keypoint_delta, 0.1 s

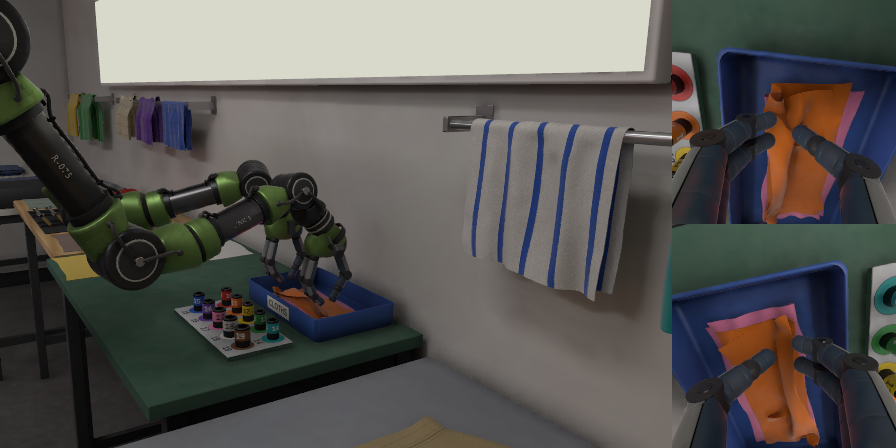R -20 419 1233, 0 100 0, -89 0 -45, 16, tips 0 -17 145, 12 16 147, -12 16 147. L -116 419 1384, 0 100 0, 84 0 54, 15, tips 0 17 146, 12 -15 147, -12 -15 147. Base. Camera 487, 0 21 98, 100 0 0

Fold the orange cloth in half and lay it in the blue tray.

R511500511507500504499501500t500499500i500500500m500500500 L515499505507500503499501499t500500500i500500500m500500500 B500500500
